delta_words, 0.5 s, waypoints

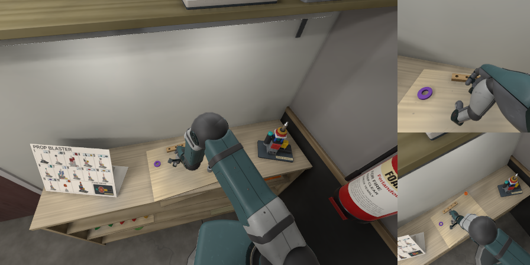R -139 862 502, -50 87 3, 5 0 100, 29, tips 16 16 107, 16 77 107, 6 43 74. Base. Head 11 51. Camera 927, 0 78 63, 100 0 0

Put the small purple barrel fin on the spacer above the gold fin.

R left 108 down 30 near 5 ccw 8t500500500i500500500m500500500 B500500500
